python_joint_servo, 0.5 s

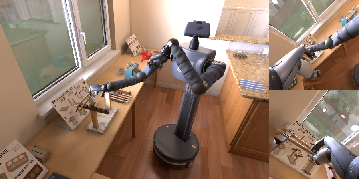R joints 55 8 -9 44 -49 -67 66, 763 -424 264, 22 -45 -87, 47 -73 50, 8, tips 14 35 124, 23 57 126, 7 57 125, -10 42 56, -22 42 51. L joints 90 12 -52 109 85 -93 25, 393 -71 533, 0 0 -100, -36 93 0, 45, tips 15 -17 124, 24 -77 125, 6 -77 125, -10 -40 66, -21 -39 59. Torso joints 810. Base. Camera 1200 636 1059, -54 -63 -56, -76 65 0
right.servo_j([0.954, 0.136, -0.154, 0.774, -0.849, -1.171, 1.154])
right.gripper.move(0.008)
right.move_thumb(0.014, 0.035, 0.124)
right.move_index(0.023, 0.057, 0.126)
right.move_middle(0.007, 0.057, 0.125)
right.move_ring(-0.010, 0.042, 0.056)
right.move_little(-0.022, 0.042, 0.051)
left.servo_j([1.570, 0.213, -0.903, 1.894, 1.486, -1.628, 0.444])
left.gripper.move(0.045)
left.move_thumb(0.015, -0.017, 0.124)
left.move_index(0.024, -0.077, 0.125)
left.move_middle(0.006, -0.077, 0.125)
left.move_ring(-0.010, -0.040, 0.066)
left.move_little(-0.021, -0.039, 0.059)
torso.move(0.810)
base.move(0.000, 0.000, 0.000)

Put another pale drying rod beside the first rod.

right.servo_j([0.907, 0.145, -0.137, 0.825, -0.837, -1.140, 1.206])
right.gripper.move(0.000)
right.move_thumb(0.016, 0.043, 0.122)
right.move_index(0.023, 0.054, 0.124)
right.move_middle(0.006, 0.053, 0.123)
right.move_ring(-0.010, 0.041, 0.057)
right.move_little(-0.021, 0.042, 0.051)
left.gripper.move(0.046)
left.move_thumb(0.015, -0.016, 0.124)
left.move_index(0.024, -0.077, 0.126)
